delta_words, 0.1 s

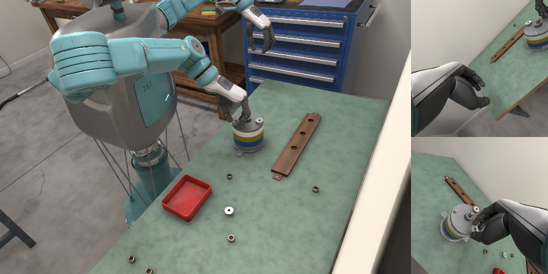R 14 493 635, 0 100 0, 91 0 -41, 13, tips 14 33 124, 25 62 126, 6 60 125. L 129 438 951, 0 100 0, -79 0 61, 27, tips 15 -26 125, 23 -68 126, 6 -68 126. Base. Camera 606, -9 65 75, 99 14 0

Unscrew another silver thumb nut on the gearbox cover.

R up 11 tipaway 0 close 13t500513496i498490497m500495498 L left 1 away 1 tipaway 0 open 1t500500500i500500500m500500500 B500500500
